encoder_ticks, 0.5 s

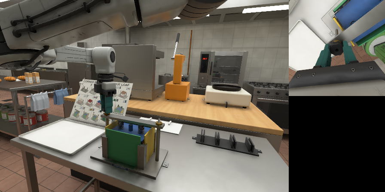R joints -125 74 95 103 -74 -89 -143, 472 404 196, 0 -1 -100, -27 -96 1, 35. Torso joints 590. Base. Camera 56 -87 400, 80 56 -22, 58 -82 3
624,2891,3128,3220,1210,1034,419,35,590,0,0,2048

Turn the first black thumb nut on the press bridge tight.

635,2948,3178,3219,1170,1094,1099,1,590,0,0,2048
